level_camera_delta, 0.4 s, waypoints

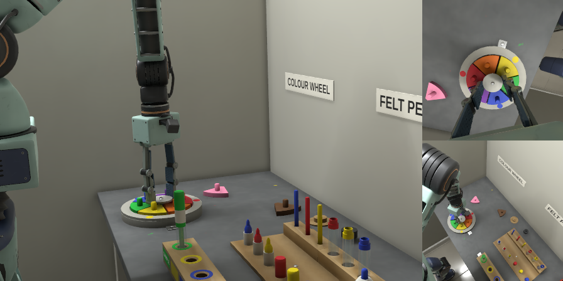R -134 385 1292, 0 100 0, -69 0 -73, 50. Base. Camera 1239, -1 20 98, 100 5 0

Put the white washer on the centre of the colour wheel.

R500504500500500500490 B500500500
